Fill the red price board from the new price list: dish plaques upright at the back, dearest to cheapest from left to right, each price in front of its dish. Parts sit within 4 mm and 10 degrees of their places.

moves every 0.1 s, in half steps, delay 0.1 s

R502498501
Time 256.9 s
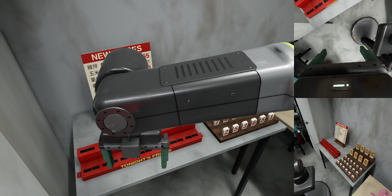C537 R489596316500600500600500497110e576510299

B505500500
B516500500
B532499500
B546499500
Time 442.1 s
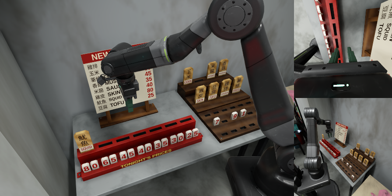C537 R483628407500600499467501594028e548524360

R599504552
R599506552
R599508552
R599508552
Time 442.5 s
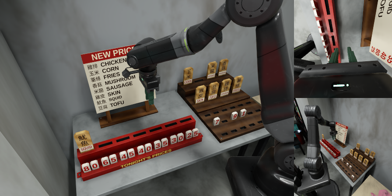C537 R504629419500600499467501594028e558520364

R599508552
R598508554
R601510553
R601510553
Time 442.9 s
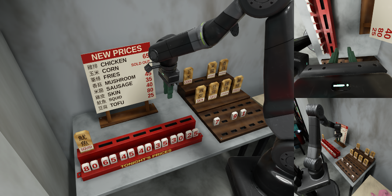C537 R523631429500600499467501594028e567518369

R599508552
R599508552
R599508552
R599510552
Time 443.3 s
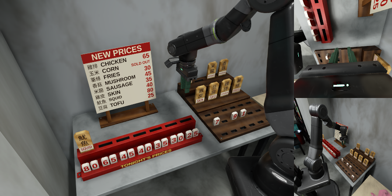C537 R544633441500600499467501594028e574518375

R599510552
R599508552
R599508552
R598510551
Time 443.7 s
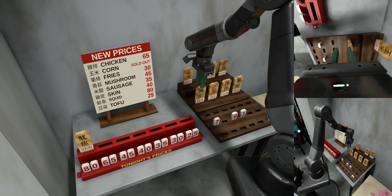C537 R565636453500600499467501594028e581519383

R598510551
R599508550
R598508551
R591508547
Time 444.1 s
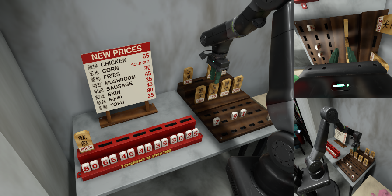C537 R586638465500600499467501594028e588522392

R582510543
R566508533
R549508524
R531506515
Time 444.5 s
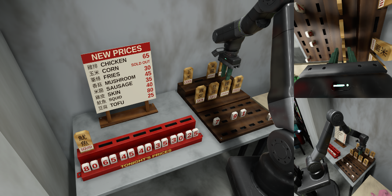C537 R600640473500600499467501594028e594526399

R516504508
R506502502
hold
hold
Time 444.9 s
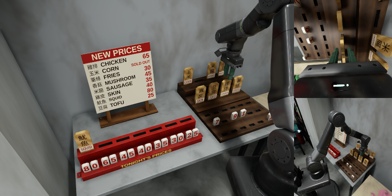C537 R602641474500600499467501594028e595527400

hold
hold
hold
R498500496
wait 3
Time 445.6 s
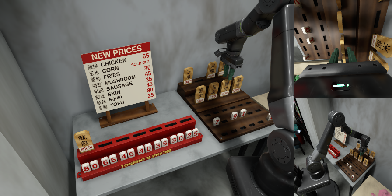C537 R602641474500600500467501594028e594527400

R502508497
R500522496
R500536496
R499542497
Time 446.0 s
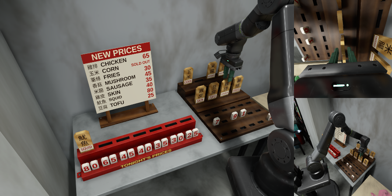C537 R602646473500600499467501594028e594528402

R501538498
R501532498
R501522498
R499516497
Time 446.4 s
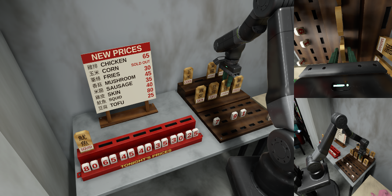C537 R602653474500600499467501594028e594531406

hold
hold
hold
R501498498500500500472
hold
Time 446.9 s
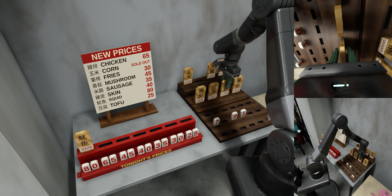C537 R602654474500600499467501594028e594532406

hold
hold
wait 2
R501494498
R501484498
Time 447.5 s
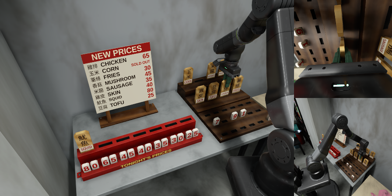C537 R602654474500600499467501594011e594532406

R499464497
R502438494
R503420485
R503416473
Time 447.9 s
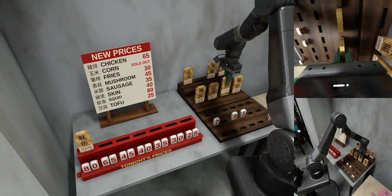C537 R602644473500600499467501594011e595526399

R495434456
R481462440
R462484430
R440494428
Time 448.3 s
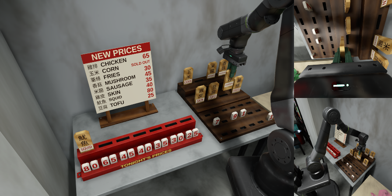C537 R600633463500600500467500594011e594519387

R422498428
R411498435
R405498441
R402498446
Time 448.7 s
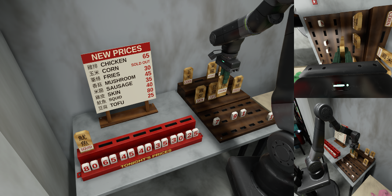C537 R580632447501600500467501594011e588515376

R402500449
R401500450
R400498452
R400498452
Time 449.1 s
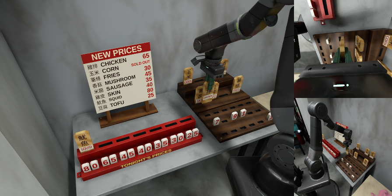C537 R559633436501600500467501594011e582514370

R400498452
R400500452
R400500452
R400500452
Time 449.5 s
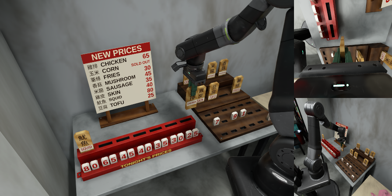C537 R537633426501600500467501594011e574514366

R399498454
R402498453
R402498453
R402500453
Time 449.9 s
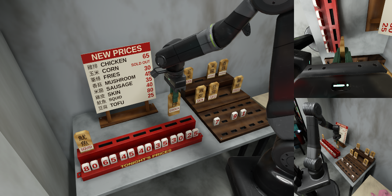C537 R515633416501600500467501594011e565517363

R400500452
R402498453
R402498453
R402498453
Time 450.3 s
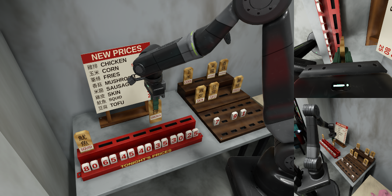C537 R494633405501600500467501594011e554521360

R402500453
R402500453
R403500451
R403498451
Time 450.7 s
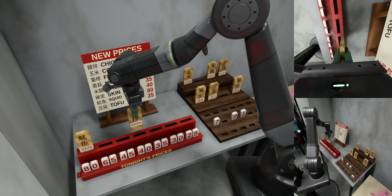C537 R472633395501600500467501594011e542527356

R407500456
R415502459
R427506465
R444508473
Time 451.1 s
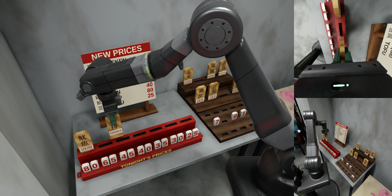C537 R454634386501600500467501594011e531535353

R461508482
R479506489
R492504495
R498502499
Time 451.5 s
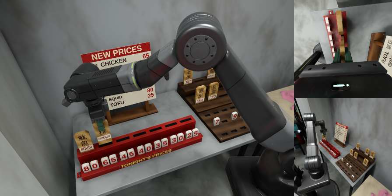C537 R448635383501600499467501594011e526539352

hold
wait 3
R504498500
hold
R503498502
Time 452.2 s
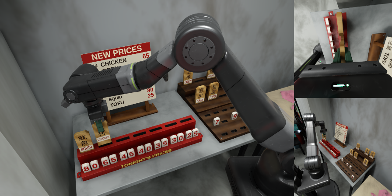C537 R448636383500600499467501594011e526539352

hold
hold
hold
R503502499
R503506499
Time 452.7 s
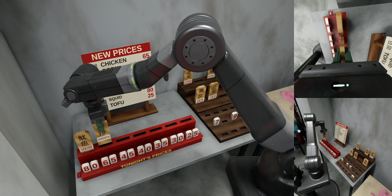C537 R448636384500600499467501594011e526539352

R503510499
R503510499
R503510499
R500510500
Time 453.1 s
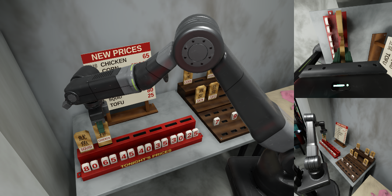C537 R448638383500600499467501594011e526540352

R500510500
R502510501
R503510499
R503510499
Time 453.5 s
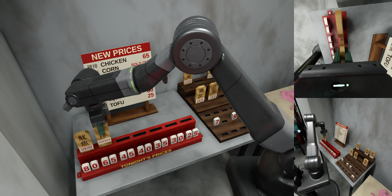C537 R448641383500600499467501594011e525541352

R503510499
R502510501
R502508501502500501517
hold
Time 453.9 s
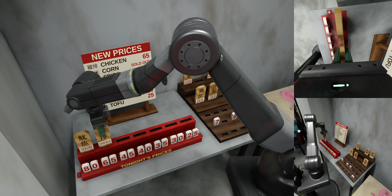C537 R448643383500600499467501594011e524541353

R503502499500500500500
hold
R502500501
hold
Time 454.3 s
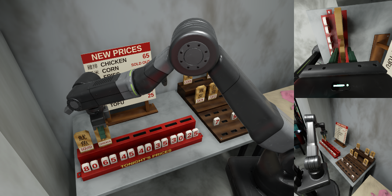C537 R448643383500600500467500594028e524542353

hold
hold
hold
hold
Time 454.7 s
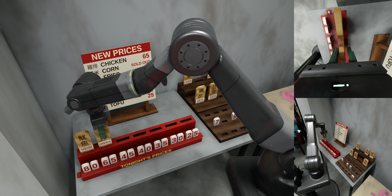C537 R448643383500600500467500594028e524542353

hold
hold
R503490499
R503476499
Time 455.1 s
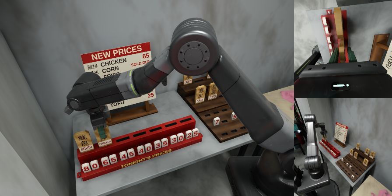C537 R448643383500600500467500594028e524541353

R504452500
R507434504
R518434509
R532450516
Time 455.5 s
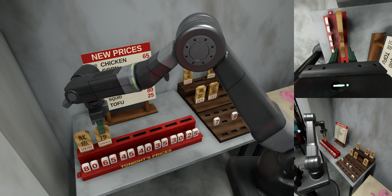C537 R449632384500600500467500594028e529537352

R552474526
R567490536
R582498546
R592498550
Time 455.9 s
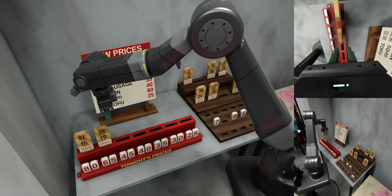C537 R460627390500600500467500594028e538529355

R597498553
R598498554
R598498554
R599498552
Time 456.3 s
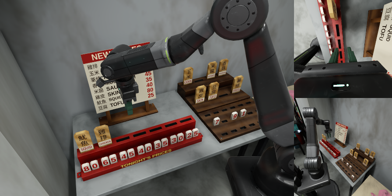C537 R480627402500600499467500594028e550523359

R599498552
R601498553
R598498554
R598500554
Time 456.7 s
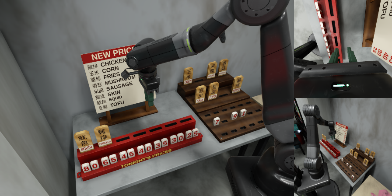C537 R501627414500600499467500594028e561518362

R598500554
R597498556
R596498557
R595498559
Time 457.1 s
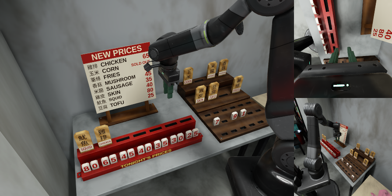C537 R522627426500600499467500594028e570516367

R595498564
R591498566
R589500569
R588500571
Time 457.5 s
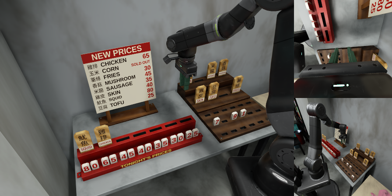C537 R541627440500600499467501594028e576516373

R586498573
R583498575
R580500575
R579500577
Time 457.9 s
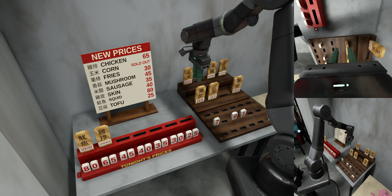C537 R561627459500600499467501594028e580519383

R577498580
R577498580
R575498582
R575498582
